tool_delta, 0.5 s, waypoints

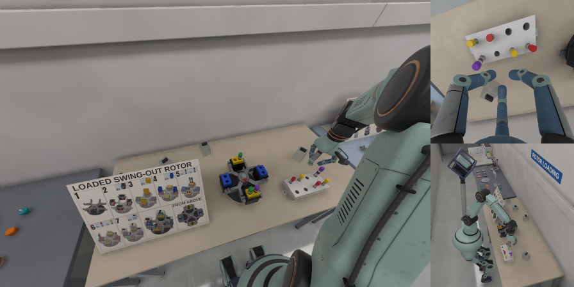R 447 523 386, -1 100 0, -87 -1 49, 27, tips 0 -21 146, 19 11 146, -19 11 146. Base. Camera 683, 0 73 69, 100 0 0

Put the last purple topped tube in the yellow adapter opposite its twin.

R477443518501499502500t500500500i500500500m500500500 B500500500
